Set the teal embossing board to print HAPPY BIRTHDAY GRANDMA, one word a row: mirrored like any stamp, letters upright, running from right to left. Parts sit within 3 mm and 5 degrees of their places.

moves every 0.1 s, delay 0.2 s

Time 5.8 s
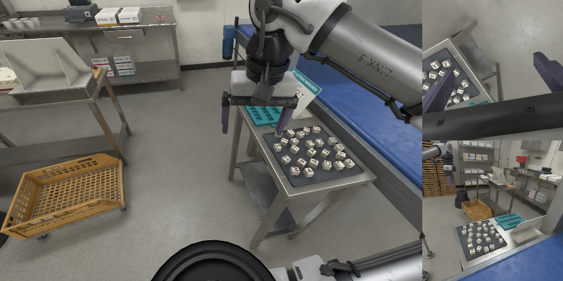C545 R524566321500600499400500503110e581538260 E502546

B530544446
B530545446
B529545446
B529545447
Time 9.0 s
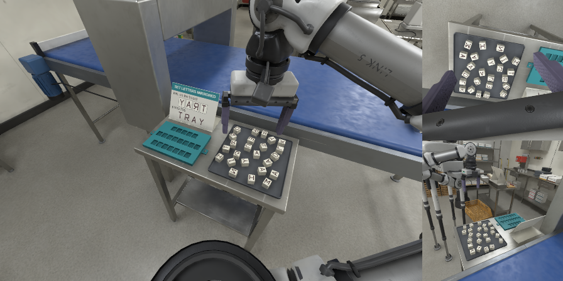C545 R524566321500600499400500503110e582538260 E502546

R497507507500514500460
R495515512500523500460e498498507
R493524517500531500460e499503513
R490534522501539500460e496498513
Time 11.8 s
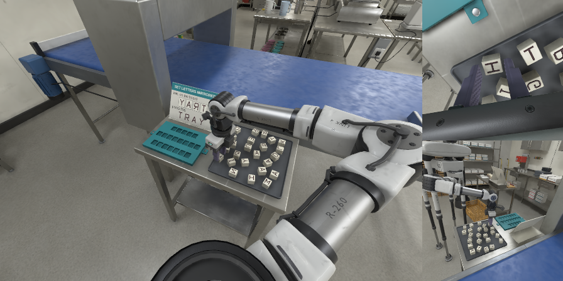C545 R510631355500600500563500577033e573553294 E502546

hold
hold
R500500500500500500467
hold
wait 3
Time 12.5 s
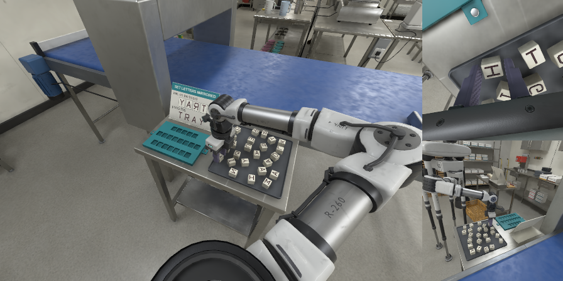C545 R510633355500600500563500577033e573554295 E502546

hold
R500499500
R500495500
R500489500
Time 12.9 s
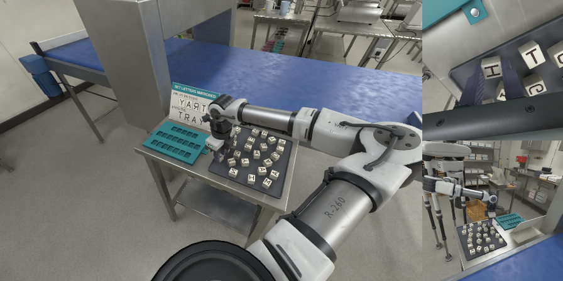C545 R510633355500600500563500577025e573554295 E502546

R500485500
R500484501
R495485506500498500500
R489488512500497500500
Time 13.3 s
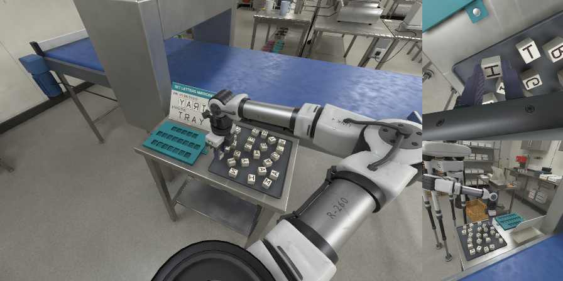C545 R510628355500600500563500577025e573552294 E502546

R481490521500495500500
R474491530500493500500
R466492539500492500500
R462493543500491500500
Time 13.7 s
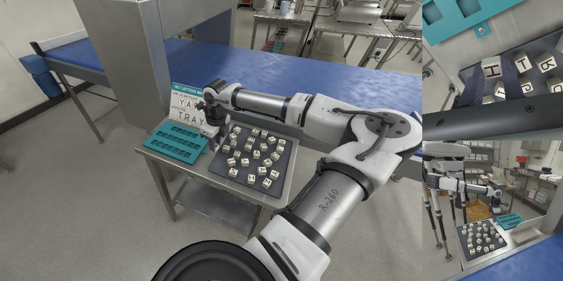C545 R504623362500600500559500581025e569550299 E502546

R464496540501491500500
R470499534501492500500
R478503525501494500500
R485506517501496500500
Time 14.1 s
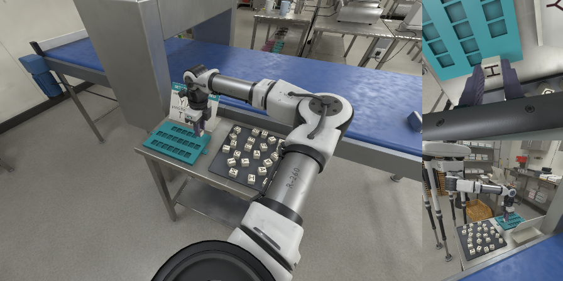C545 R489621379500600499548500588025e554553315 E502546

R493510509
R498511503
R500508501
hold
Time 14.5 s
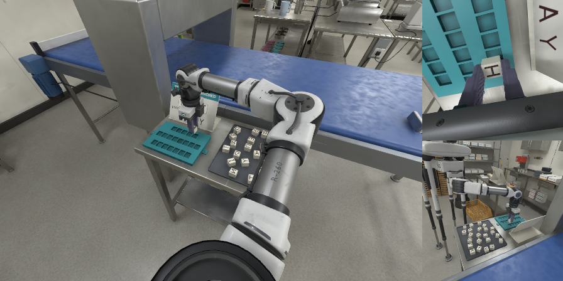C545 R484624386500600500543500590025e545556321 E502546

hold
hold
R502506500
R503511501
R502512501
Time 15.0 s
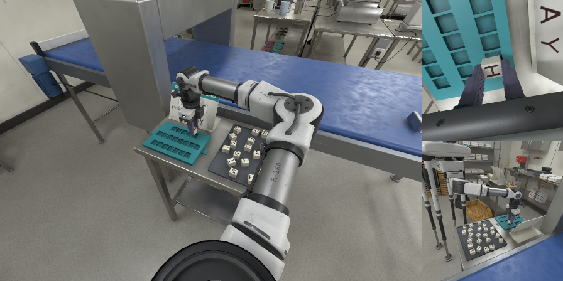C545 R484625386500600500543500590025e545557321 E502546

R501509501
R500508500
R500507500
R500505500
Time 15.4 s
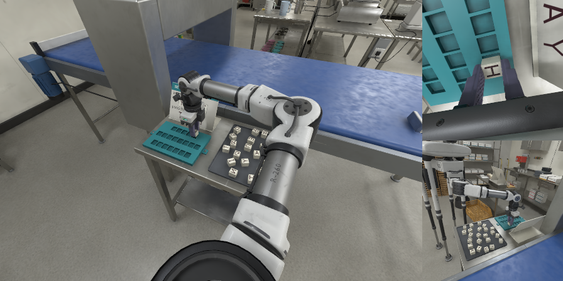C545 R485630386500600500543500590025e546559321 E502546

R500505500
R500504500
R500503500
hold
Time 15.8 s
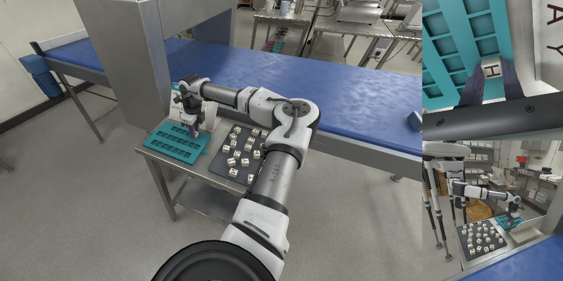C545 R485632386500600500543500590025e546560322 E502546

hold
R500501500500500500510
R500501500500500500508
hold
hold
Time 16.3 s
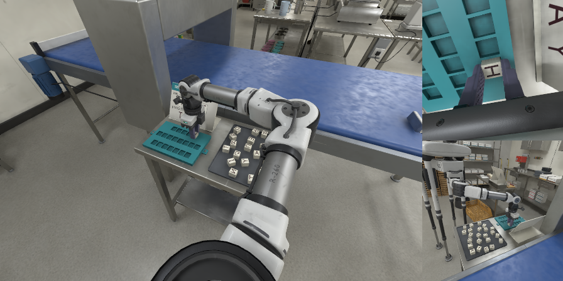C545 R484633386500600500543500590025e546561322 E502546

R500495500
R500488500
R504486497500502500500
R510489493499505500500
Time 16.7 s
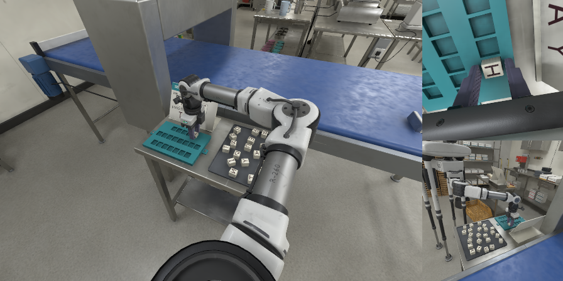C545 R484632386500600500543500590035e546560322 E502546

R518491487499509500500
R526492481500513500500
R536494475500518500500
R544495469500522500500
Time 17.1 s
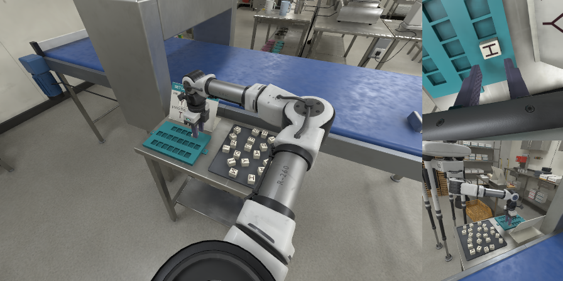C545 R490627382500600500552500585033e550557319 E502546

R549496465500524500500
R550497464499524501500
R550498465499524501500
R550500465499524500500
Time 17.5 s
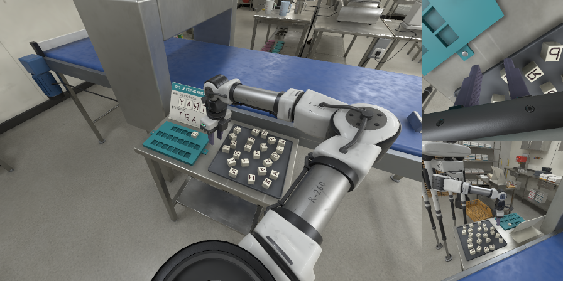C545 R509625368500600501577499564033e565552304 E502546

R550501464500524500500
R550502464500524500500
R546503467499523500500
R540504472499520500500
